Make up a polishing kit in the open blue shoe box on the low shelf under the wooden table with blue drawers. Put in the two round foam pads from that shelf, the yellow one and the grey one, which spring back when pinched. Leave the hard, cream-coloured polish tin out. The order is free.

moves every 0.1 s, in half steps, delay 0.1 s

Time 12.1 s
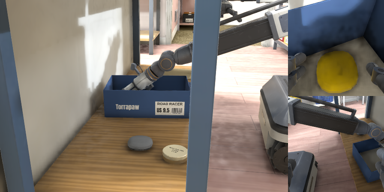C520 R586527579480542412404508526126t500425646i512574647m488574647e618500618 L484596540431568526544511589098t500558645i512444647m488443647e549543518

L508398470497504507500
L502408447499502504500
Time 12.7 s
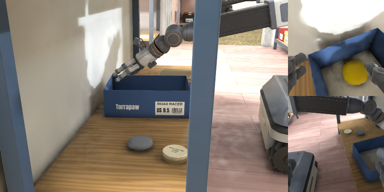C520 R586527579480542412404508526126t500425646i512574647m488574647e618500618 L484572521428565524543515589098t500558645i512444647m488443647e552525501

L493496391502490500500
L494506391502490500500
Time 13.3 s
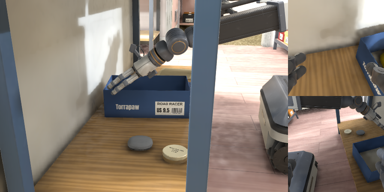C520 R586527579480542412404508526126t500425646i512574647m488574647e618500618 L483574486426565517533512594098t500558645i512444647m488443647e552528475

L520544404502490500500
L526550417502490500500
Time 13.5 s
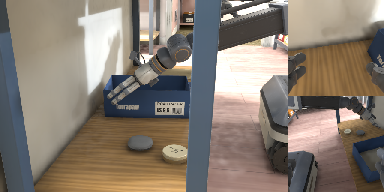C520 R586527579480542412404508526126t500425646i512574647m488574647e618500618 L484578478426565516530511595098t500558645i512444647m488443647e553530471

L531554431500492498500
L527546452
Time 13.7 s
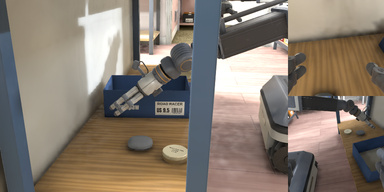C520 R586527579480542412404508526126t500425646i512574647m488574647e618500618 L487585467426565513526510596098t500558645i512444647m488443647e557537462

L519530472500498500500
L512516487500498500500
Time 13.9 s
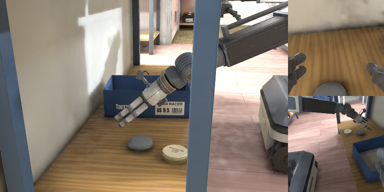C520 R586527579480542412404508526126t500425646i512574647m488574647e618500618 L489589463426566513525510596098t500558645i512444647m488443647e558539460

hold
hold
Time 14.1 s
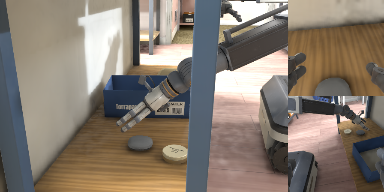C520 R586527579480542412404508526126t500425646i512574647m488574647e618500618 L491591462426566512525510596098t500558645i512444647m488443647e559541459

hold
hold
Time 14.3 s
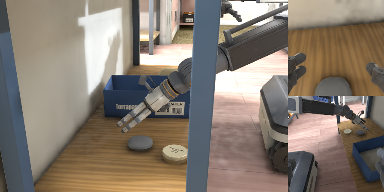C520 R586527579480542412404508526126t500425646i512574647m488574647e618500618 L491591462426566512525510596098t500558645i512444647m488443647e559541459

hold
L500496502
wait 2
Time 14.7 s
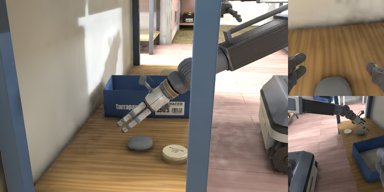C520 R586527579480542412404508526126t500425646i512574647m488574647e618500618 L491591462426566512525510596098t500558645i512444647m488443647e559541459

hold
L509508496
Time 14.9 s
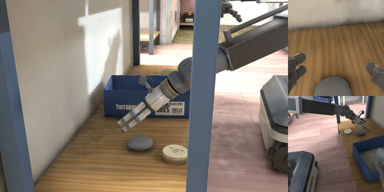C520 R586527579480542412404508526126t500425646i512574647m488574647e618500618 L491591462426566512525510596098t500558645i512444647m488443647e559541460

L518522490500498500500
L529540484
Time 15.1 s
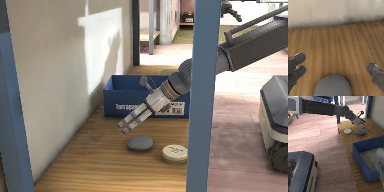C520 R586527579480542412404508526126t500425646i512574647m488574647e618500618 L493594461426566512524510597098t500558645i512444647m488443647e561543459

L537548480502498500500
L531546484
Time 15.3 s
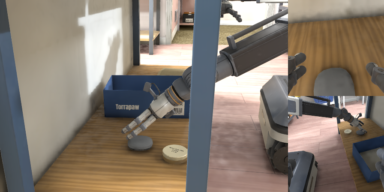C520 R586527579480542412404508526126t500425646i512574647m488574647e618500618 L496598460426566511524510597098t500558645i512444647m488443647e562545458

L522538489500500498500
L513530493
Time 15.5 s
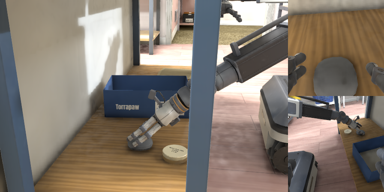C520 R586527579480542412404508526126t500425646i512574647m488574647e618500618 L499603458426566512523509597098t500558645i512444647m488443647e565550457

L505520497
L502510500
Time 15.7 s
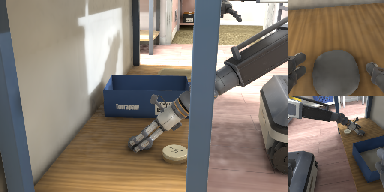C520 R586527579480542412404508526126t500425646i512574647m488574647e618500618 L500606458426567511524510597098t500558645i512444647m488443647e566553456

L502502500
hold
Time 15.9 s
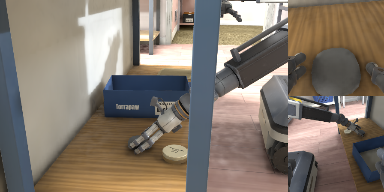C520 R586527579480542412404508526126t500425646i512574647m488574647e618500618 L500607457426567511524510597098t500558645i512444647m488443647e566554456

hold
Lt500493500i500503500m500504500
Lt500486500i500511500m500511500
Lm500511500
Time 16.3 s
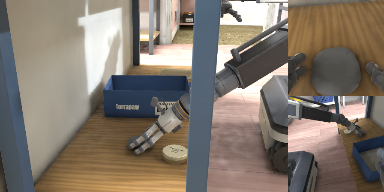C520 R586527579480542412404508526126t500425646i512574647m488574647e618500618 L500607457426567511524510597094t500555645i512445647m488444647e566554456

Li500511500m500511500
Li500510500m500511500
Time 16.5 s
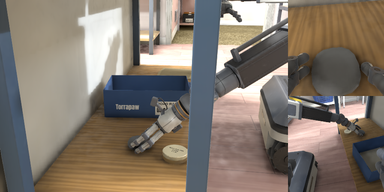C520 R586527579480542412404508526126t500425646i512574647m488574647e618500618 L500607457426567511524510597079t500547645i512451647m488451647e566554456

Lt500498500i500504500m500505500
Lt500496500i500505500m500505500
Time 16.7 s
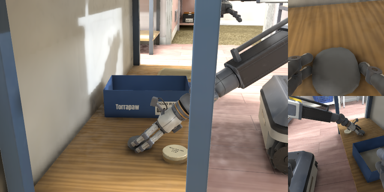C520 R586527579480542412404508526126t500425646i512574647m488574647e618500618 L500607457426567511524510597071t500545645i512458647m488457647e566554456

Lt500503500i500502500m500502500
Lt500496500i500507499m500508499
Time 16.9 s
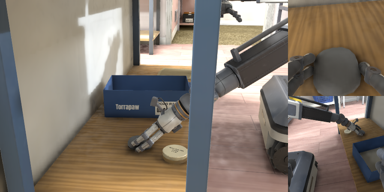C520 R586527579480542412404508526126t500425646i512574647m488574647e618500618 L500607457426567511524510597069t500544645i512459647m488458647e566554456

Lt500491500i500510499m500511499
Lt500489499i500510499m500512499
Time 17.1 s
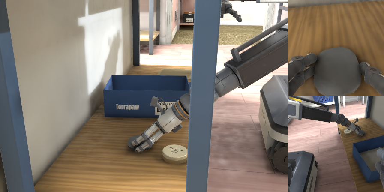C520 R586527579480542412404508526126t500425646i512574647m488574647e618500618 L500607457426567511524510597067t500545646i512462647m488460647e566554456

Lt500488499i500509499m500511499
Li500507499m500510499
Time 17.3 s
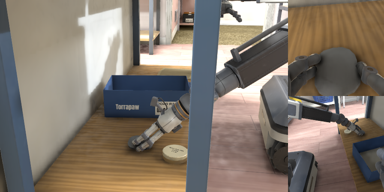C520 R586527579480542412404508526126t500425646i512574647m488574647e618500618 L500607457426567511524510597056t500539645i512468646m488464646e566554456

Lt500494500i500505500
Lt500497500
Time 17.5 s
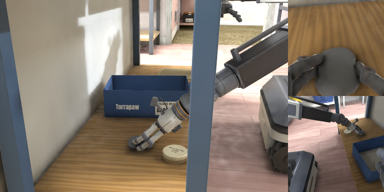C520 R586527579480542412404508526126t500425646i512574647m488574647e618500618 L500607457426567511524510597050t500537645i512472646m488468646e566554456

Lm500505500
Lt500498500i500501500
Lt500499500
L500496500m500504500
L501484504i500500501
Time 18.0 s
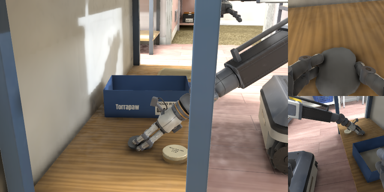C520 R586527579480542412404508526126t500425646i512574647m488574647e618500618 L500607457426567511524510597051t500538646i512472646m488467647e566554456

L500468510
L503452526500502500500
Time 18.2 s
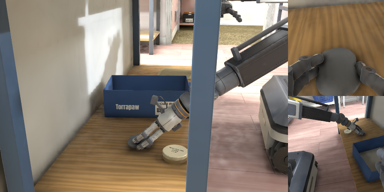C520 R586527579480542412404508526126t500425646i512574647m488574647e618500618 L500604458426567511524510597052t500538646i512472647m488467647e566551457

L506442542500506502500t500498500
L507440556500506502500i500500499m500504499
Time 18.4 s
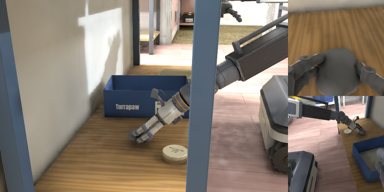C520 R586527579480542412404508526126t500425646i512574647m488574647e618500618 L500598463426566513525510596052t500538646i512472647m488467647e568546460

L506448560500506502500
L506460550500506502500
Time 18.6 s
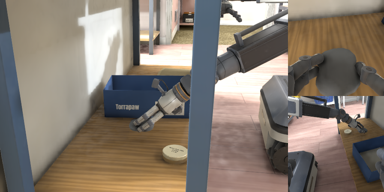C520 R586527579480542412404508526126t500425646i512574647m488574647e618500618 L501592469426566514527510596052t500539646i512472646m488467647e569542465

L505474534500506502500
L502484518t500498499
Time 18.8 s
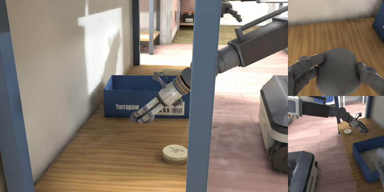C520 R586527579480542412404508526126t500425646i512574647m488574647e618500618 L502590473426566516529510595052t500539646i512472646m488467647e569539467

hold
hold
